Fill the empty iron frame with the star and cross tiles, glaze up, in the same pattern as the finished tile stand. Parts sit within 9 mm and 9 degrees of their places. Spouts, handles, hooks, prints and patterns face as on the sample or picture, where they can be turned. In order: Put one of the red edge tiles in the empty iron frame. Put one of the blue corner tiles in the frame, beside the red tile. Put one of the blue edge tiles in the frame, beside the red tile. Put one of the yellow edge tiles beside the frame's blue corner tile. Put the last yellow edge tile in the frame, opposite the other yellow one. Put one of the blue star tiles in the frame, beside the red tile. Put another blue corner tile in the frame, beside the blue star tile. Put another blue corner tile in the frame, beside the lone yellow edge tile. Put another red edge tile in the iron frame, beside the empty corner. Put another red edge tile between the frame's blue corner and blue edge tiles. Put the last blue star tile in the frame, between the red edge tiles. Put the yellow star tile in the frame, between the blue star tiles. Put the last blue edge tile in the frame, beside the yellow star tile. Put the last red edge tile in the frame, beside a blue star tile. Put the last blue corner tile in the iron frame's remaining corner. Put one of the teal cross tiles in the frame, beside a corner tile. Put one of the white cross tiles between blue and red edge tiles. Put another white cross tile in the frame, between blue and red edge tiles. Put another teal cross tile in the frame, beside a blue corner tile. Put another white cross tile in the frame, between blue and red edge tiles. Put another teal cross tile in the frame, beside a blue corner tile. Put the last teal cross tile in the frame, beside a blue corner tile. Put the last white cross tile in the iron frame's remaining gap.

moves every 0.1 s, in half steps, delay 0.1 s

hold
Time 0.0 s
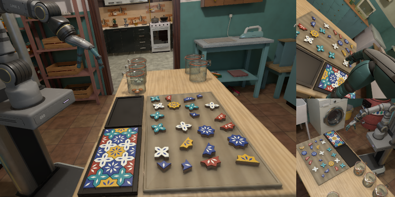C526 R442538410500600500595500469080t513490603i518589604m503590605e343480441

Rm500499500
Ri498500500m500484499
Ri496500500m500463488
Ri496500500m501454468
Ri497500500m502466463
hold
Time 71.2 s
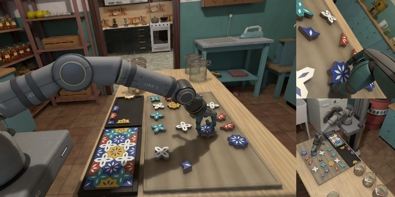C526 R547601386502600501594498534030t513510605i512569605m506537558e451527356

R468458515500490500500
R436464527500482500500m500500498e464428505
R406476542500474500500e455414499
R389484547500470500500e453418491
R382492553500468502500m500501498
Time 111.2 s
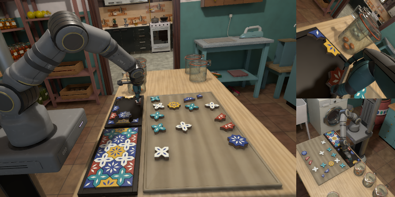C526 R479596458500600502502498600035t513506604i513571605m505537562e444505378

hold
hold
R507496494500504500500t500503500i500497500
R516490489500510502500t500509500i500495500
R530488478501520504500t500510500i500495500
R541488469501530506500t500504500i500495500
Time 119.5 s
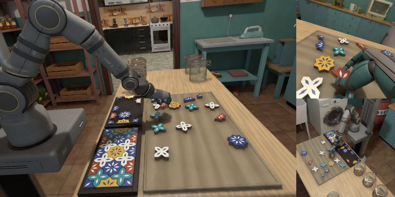C526 R506592428510587548598498483010t513523604i513555605m506538553e431493382

R392502561502470502500
R394504561500472502500
R394504562500472500500
R392506563500470500500
R392504563500470502500
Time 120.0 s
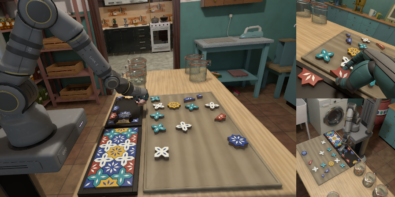C526 R483593442500587550600498503010t513523604i513555605m506538553e426490382

R394506561500470502500
R396508560500472502500
R408508551500476500500
R423510544500480500500
R445510532500484500500
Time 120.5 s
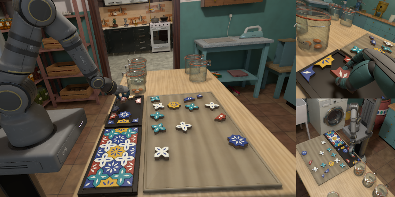C526 R457595456489587548596498526010t513523604i513555605m506538553e422489388

R463510520502488502500
R482504510
hold
hold
hold
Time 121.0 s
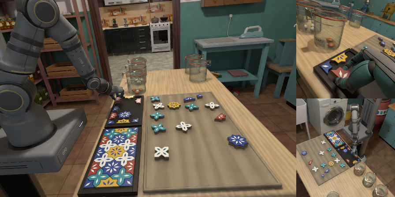C526 R452596459486586548595498531010t513523604i513555605m506538553e423490389

R500504500500508500500
R498508500500514500500
R498514498
R500516498500506500500
R500514498
R500510498
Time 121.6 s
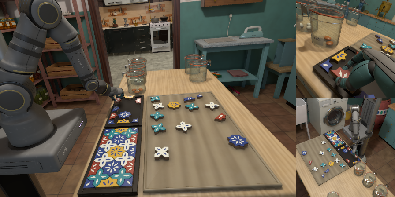C526 R452599460489586549597498525010t513523604i513555605m506538553e424491392

R500504498
R498502498
hold
hold
hold
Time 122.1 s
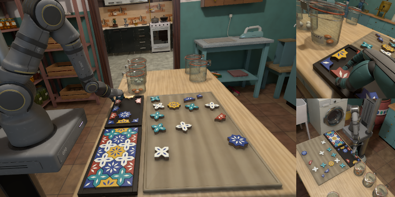C526 R451600460489586549597498525010t513523604i513555605m506538553e425492393

Rt500504499i501495499
Rt500499500i500499500
Ri500501500
Rt500498500i500501500
Rt500498500i500502500
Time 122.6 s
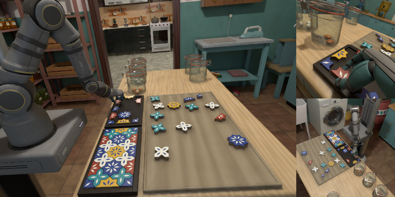C526 R451600460489586549597498525012t512522604i512557605m506538553e425492393

Rt500497500i500502500
Rt500498500
R502500498i500502500m500499503
Rt500498501m500500505
Ri500502500m500500505
R502492498m500500505
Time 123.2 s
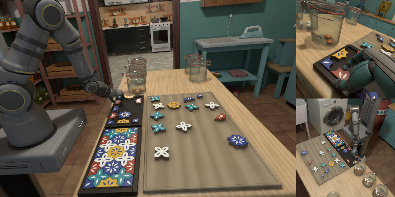C526 R451601460489586549597498525017t512519604i512560605m506537556e425492393

R500482498m500500502
R500470498m500500502
R500466498m500500502
R500472498
R502484498
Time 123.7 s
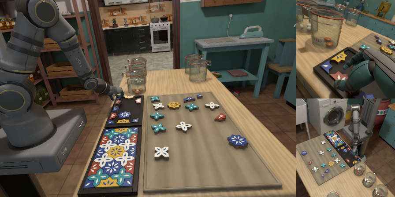C526 R451596459489586549597498525019t512518605i512561605m506537561e421489391

hold
R502498500
hold
hold
R511494492498500498500t500495500i500505500
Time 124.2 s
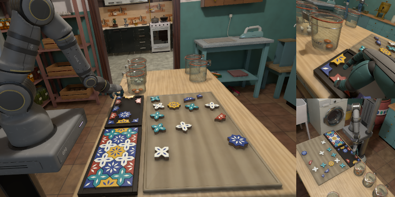C526 R451594460489586549597498525019t512518605i512561605m506537562e419488390

R523490481494498499500t500489500i500510500
R546486464489496498500t500488500i500511500
R565486450485496495500
R585488438480494494500
R592490432476494493500
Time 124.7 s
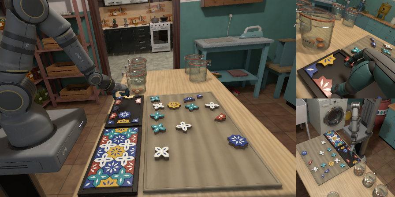C526 R460592453490590542596498527036t512506605i512573605m506537562e418487387

R599492427476494493500
R599494427476494493500
R599496425476492493500
R597496427476492491500
R599496427476494491500
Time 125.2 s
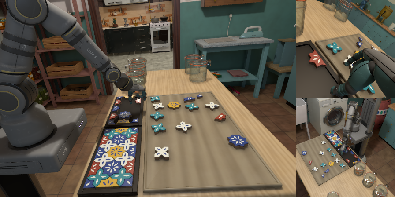C526 R483591436493597523594499533038t512505605i512573605m506537562e421487382

R597498427478494490500
R599498427478494490500
R597500425477492488500
R597500427475492489500
R597500427475494489500
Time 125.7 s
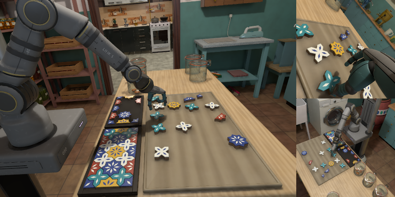C526 R508591416501600503592498540038t512505605i512573605m506537562e431493379

R597500427477494488500
R597500427477494488500
R597502427477492488500
R597502427477492488500
R597504427479494488500
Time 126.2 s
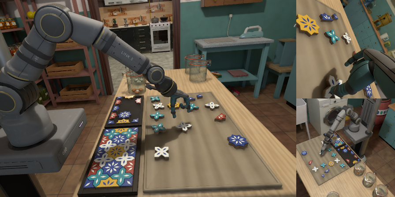C526 R529591401508599486589499545038t512505605i512573605m506537562e439499377

R597504425479494486500
R595506427479492486500
R595506427477492486500
R594510430479494486500
R592510430479494486500
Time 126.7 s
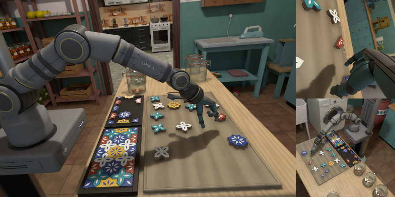C526 R551593383519593469587499550038t512505605i512573605m506537562e450513373

R579512439483494487500
R567512449485494489500
R548512466490496492500
R530512478493498495500
R514508489
